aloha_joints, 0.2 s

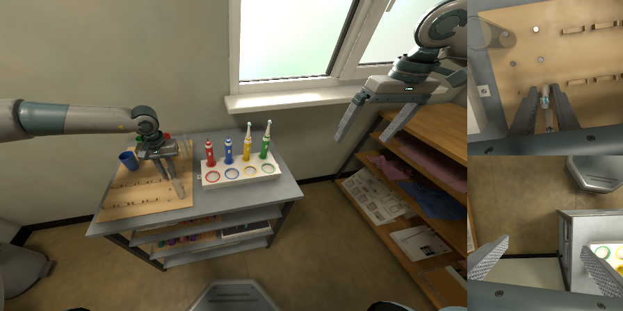R joints 110 65 -85 112 -73 108 -129, 498 -387 1039, 0 0 -100, 0 100 0, 128. L joints 103 48 -113 115 -88 74 -105, 545 258 816, 0 0 -100, -18 98 0, 26. Torso joints 595. Base. Camera 137 -2 1323, 71 -1 -70, -2 -100 0
[1.796, 0.835, -1.975, 2.006, -1.536, 1.297, -1.827, 0.20, 1.924, 1.128, -1.482, 1.959, -1.267, 1.885, -2.255, 1.00, 0.595, 0.000, 0.000, 0.000]

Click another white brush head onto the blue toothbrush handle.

[1.777, 0.836, -1.980, 2.005, -1.558, 1.282, -1.822, 0.20, 1.924, 1.128, -1.482, 1.959, -1.267, 1.885, -2.254, 1.00, 0.595, 0.000, 0.000, -0.001]
